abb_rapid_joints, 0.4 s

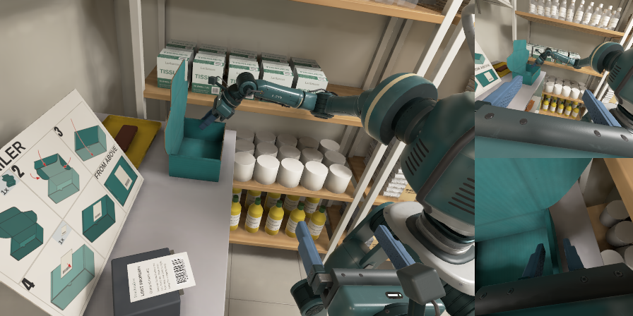R joints -20 61 34 97 -125 66 15, 421 -623 69, 57 -24 -79, -40 -92 0, 34. L joints 48 25 -19 90 -57 88 -54, 450 73 291, -29 -95 -7, -96 29 -4, 110. Torso joints 415. Base. Camera 725 249 590, -38 -72 -58, -92 38 13
T_ROB_R: MoveAbsJ [-20.4,60.9,34.4,97.3,-125.4,66.3,14.7], vmax, fine, tool0;
T_ROB_R: g_MoveTo 33.6;
T_ROB_L: MoveAbsJ [48.4,24.5,-19.2,89.5,-56.6,88.4,-54.3], vmax, fine, tool0;
T_ROB_L: g_MoveTo 110.0;
Set_torso [414.7];
Set_base [0.0,0.0,0.0];

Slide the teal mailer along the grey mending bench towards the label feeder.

T_ROB_R: MoveAbsJ [-20.4,60.8,34.2,97.3,-125.6,66.0,14.7], vmax, fine, tool0;
T_ROB_R: g_MoveTo 0.0;
